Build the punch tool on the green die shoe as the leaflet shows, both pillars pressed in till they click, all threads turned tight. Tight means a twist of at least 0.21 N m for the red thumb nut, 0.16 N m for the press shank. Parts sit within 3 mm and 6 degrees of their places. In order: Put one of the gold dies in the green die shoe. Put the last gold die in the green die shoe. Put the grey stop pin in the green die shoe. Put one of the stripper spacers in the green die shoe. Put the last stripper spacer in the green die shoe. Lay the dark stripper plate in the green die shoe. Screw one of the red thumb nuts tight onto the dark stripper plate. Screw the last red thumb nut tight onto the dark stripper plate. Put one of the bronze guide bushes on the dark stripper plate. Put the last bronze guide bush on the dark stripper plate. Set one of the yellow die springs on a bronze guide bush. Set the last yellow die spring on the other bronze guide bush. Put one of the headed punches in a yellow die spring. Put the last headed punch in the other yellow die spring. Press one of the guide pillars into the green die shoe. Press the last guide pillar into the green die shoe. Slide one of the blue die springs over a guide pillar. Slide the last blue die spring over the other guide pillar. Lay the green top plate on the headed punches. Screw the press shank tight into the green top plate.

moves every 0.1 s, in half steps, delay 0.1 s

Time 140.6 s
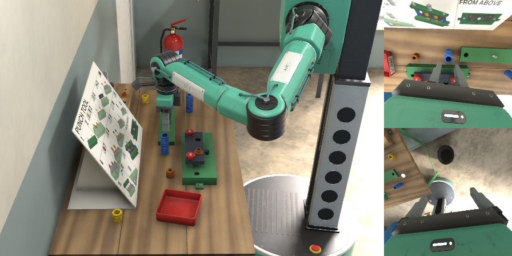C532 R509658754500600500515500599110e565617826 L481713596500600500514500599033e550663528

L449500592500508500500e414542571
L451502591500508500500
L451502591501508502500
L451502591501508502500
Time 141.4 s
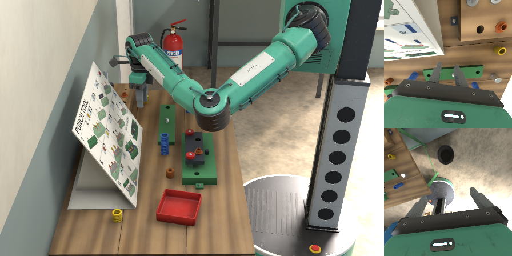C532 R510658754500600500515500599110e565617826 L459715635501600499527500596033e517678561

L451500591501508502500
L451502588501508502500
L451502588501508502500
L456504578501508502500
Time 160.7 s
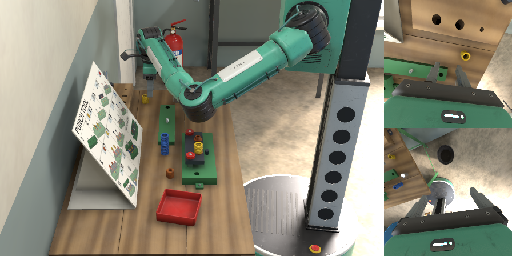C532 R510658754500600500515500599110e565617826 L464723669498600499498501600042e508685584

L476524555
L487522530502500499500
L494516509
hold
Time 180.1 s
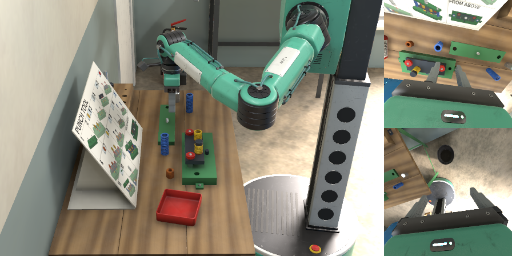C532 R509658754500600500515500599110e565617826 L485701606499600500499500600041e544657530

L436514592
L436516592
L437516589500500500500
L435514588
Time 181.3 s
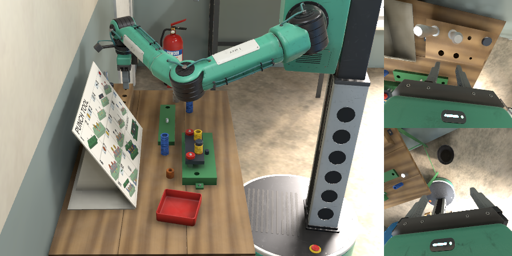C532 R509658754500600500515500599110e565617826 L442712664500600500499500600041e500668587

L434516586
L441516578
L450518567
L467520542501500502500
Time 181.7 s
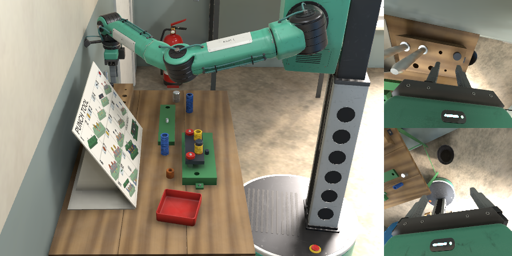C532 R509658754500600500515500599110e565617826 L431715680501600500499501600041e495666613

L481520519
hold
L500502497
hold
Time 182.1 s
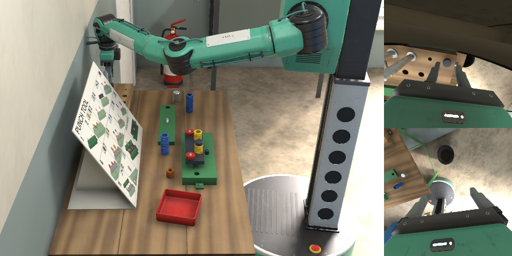C532 R510658754500600500515500599110e565617826 L425719687500600500499500600041e495665624

hold
hold
hold
L501498494
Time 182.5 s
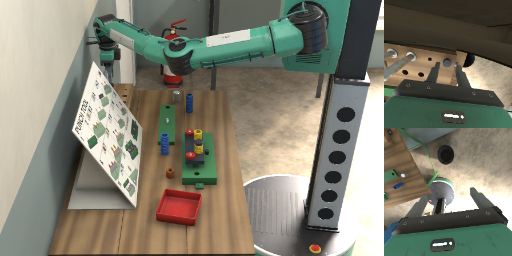C532 R510658754500600499515501599110e565617826 L425719687500600500499500600041e495665623

L502498493
L502498493
hold
hold
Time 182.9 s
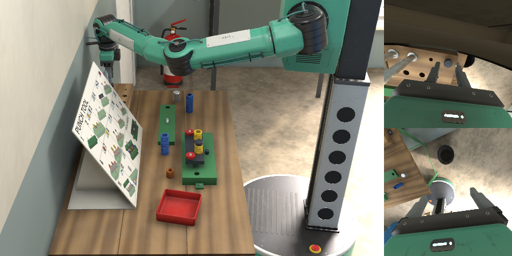C532 R510658754500600499515500599110e565617826 L425719686500600500499500600041e495665623

hold
L503512498
L503524498
L503528498
L502520499
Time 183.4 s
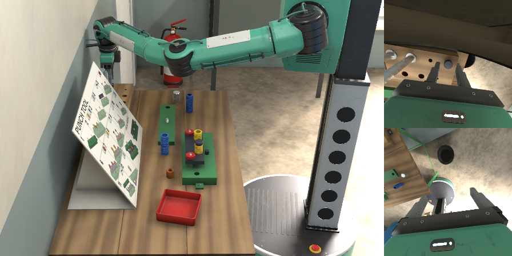C532 R510658754500600499515500599110e565617826 L426722686500600500499500600041e495666623

L503510498
L503502498
hold
L502498496500500500460
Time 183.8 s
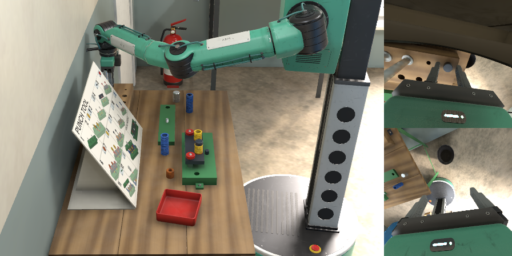C532 R510658754500600499515501599110e565617826 L426725686500600500499500600041e496668624

hold
hold
hold
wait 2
L502478499
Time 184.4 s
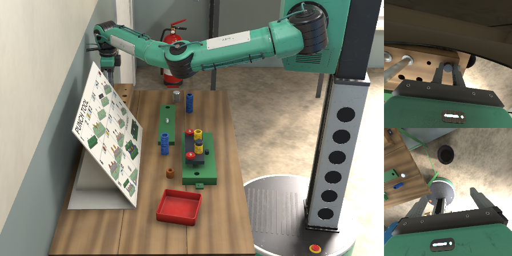C532 R510658754500600499515500599110e565617826 L426725686500600500499500600023e496668624

L502456499
L503434498e490464497
L507426492
L524436472
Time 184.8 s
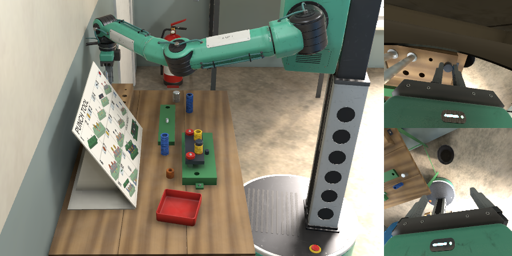C532 R510658754500600499515501599110e565617826 L425718686500600500499500600023e495664622

L545458449
L560478430
L571486418
L576492414
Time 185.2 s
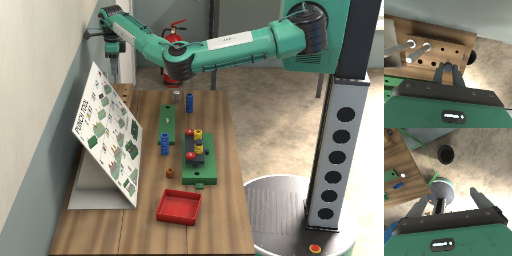C532 R510658754500600499515501599110e565617826 L433708677499600500499500600023e495664607

L576492414e529514394
L577492416
L577492416
L574492415
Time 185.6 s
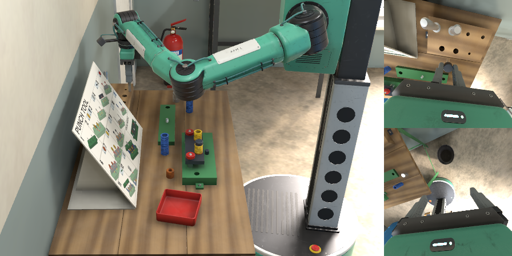C532 R510658754500600499515501599110e565617826 L449706660499600500499500600023e501667583

L576492414
L576492414
L577492416
L575492417
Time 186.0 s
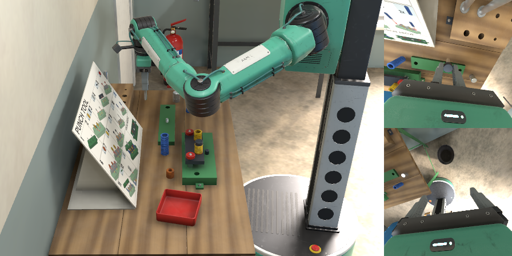C532 R510658754500600499515501599110e565617826 L464704642499600500499500600023e512668563

L575492417e565480417
L576492414
L576490414
L575492417
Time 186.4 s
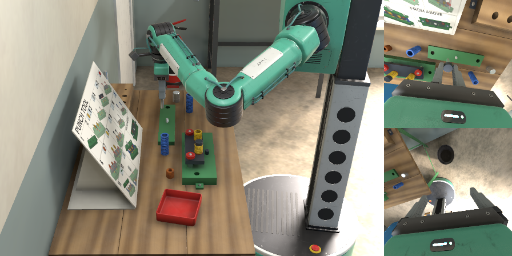C532 R509658754500600499515500599110e565617826 L480703624499600500499500600023e527665544

L574492418
L575492417
L574490418
L567494426
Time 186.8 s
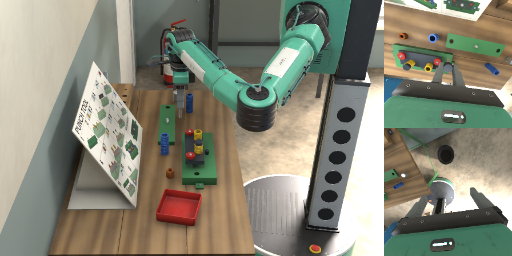C532 R509658754500600500515500599110e565617826 L495701606500600500499500600023e546657529

L558498437
L539506459
L522512479
L510510493
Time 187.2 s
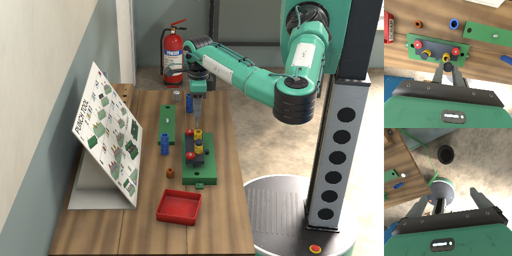C532 R510658754500600500515500599110e565617826 L507701593500600500499500600023e565646520

hold
hold
hold
hold
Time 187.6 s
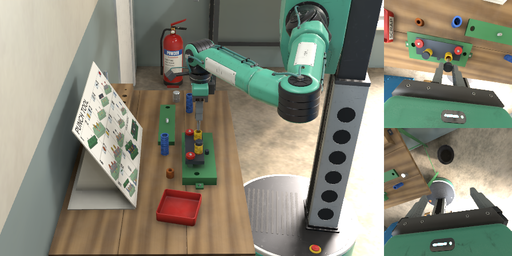C532 R509658754500600500515500599110e565617826 L508703592500600500499500600023e567645519

hold
L501498504
hold
hold
hold
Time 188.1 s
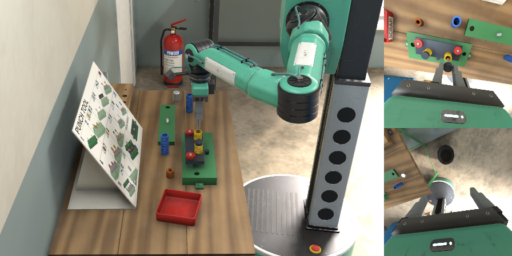C532 R509658754500600500515500599110e565617826 L508703593500600500499500600023e566645520

L503514500
L503530500498500501500
L501530502
L501522502
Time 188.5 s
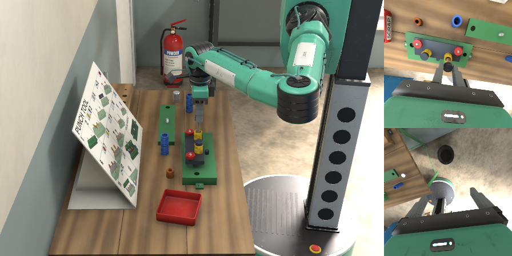C532 R510658754500600500515500599110e565617826 L508706593500600500499500600023e566646520

L503522500
L503526500
L503530500
L501528502
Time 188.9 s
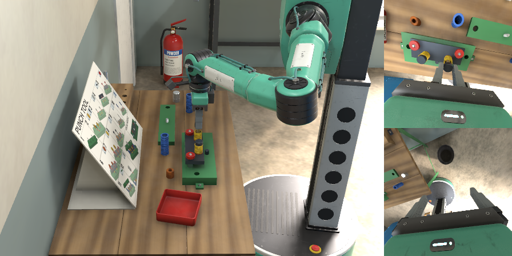C532 R510658754500600500515500599110e565617826 L508712593500600500499500600023e566647520

L501516502
hold
hold
L502498499500500500511
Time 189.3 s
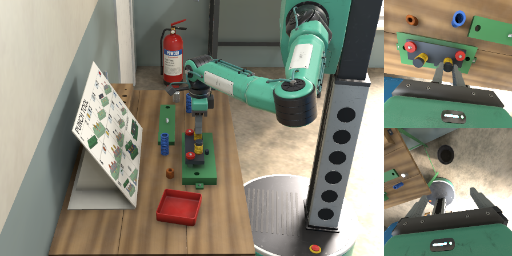C532 R510658754500600500515500599110e565617826 L508716593500600500499500600023e565648520

hold
hold
hold
L501488502
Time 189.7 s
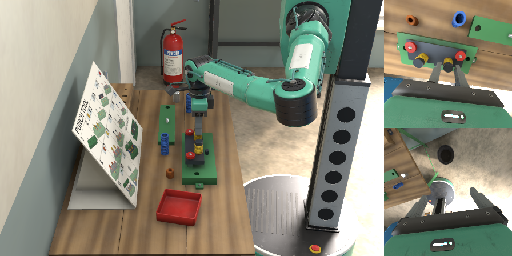C532 R509658754500600500515500599110e565617826 L508716592500600500499500600034e565648520

L500470503
L487452512
L464436529
L439438545
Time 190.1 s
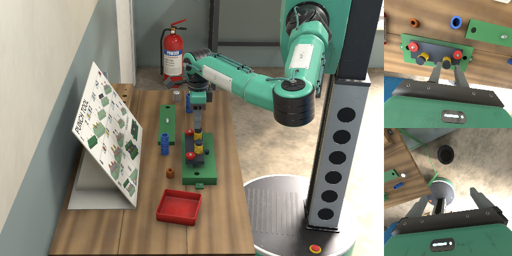C532 R510658754500600500515500599110e565617826 L506711593500600500499500600034e564648520

L423452554e400542547
L417466559
L414474561
L414482561
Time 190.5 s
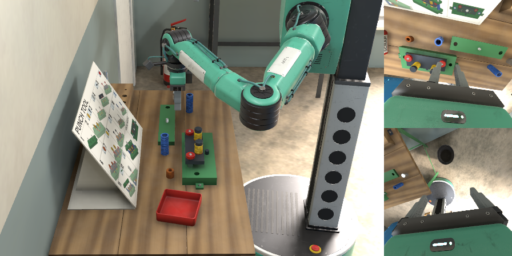C532 R509658754500600500515500599110e565617826 L489699606500600500499500600034e546656529

L414484561
L414486561
L414486561
L414488561e426498578
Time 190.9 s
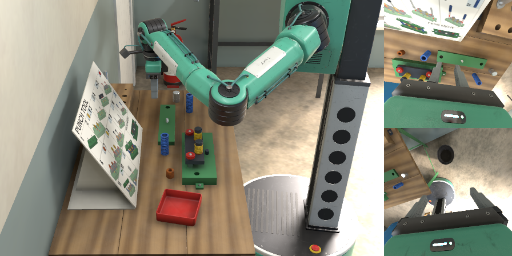C532 R509658754500600500515500599110e565617826 L470696619501600500499500600034e526662544

L414488561501500502500e430476574
L412486560e434470576
L412486560
L412486560
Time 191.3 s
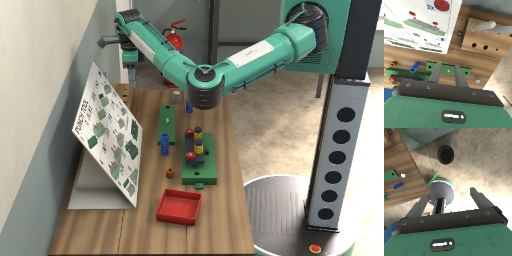C532 R510658754500600500515500599110e565617826 L451694632501600500499500600034e511659560

L414488561
L417490556
L425494550
L443502537
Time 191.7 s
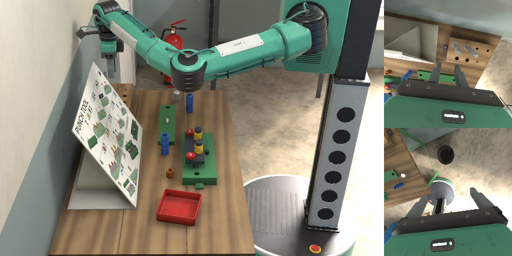C532 R509658754500600500515500599110e565617826 L432692644501600500499500600034e500656579

L468510521
L486512505
L497506500
hold
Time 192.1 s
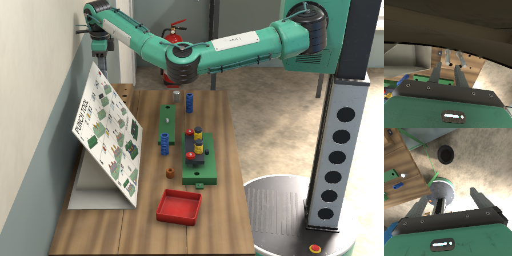C532 R510658754500600500515500599110e565617826 L426693649500600500499500600034e497655589

L502500499
hold
L502506499
L503520498
L503534498
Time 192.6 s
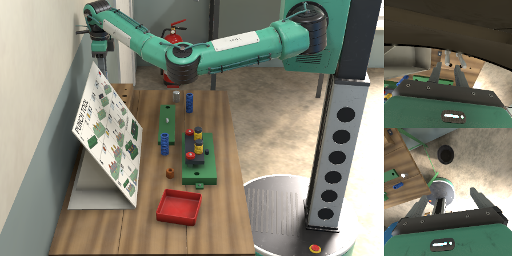C532 R510658754500600499515500599110e565617826 L426694649500600500499500600034e497655589

L502542496e501514502
L500546497
L502548499
L503544500
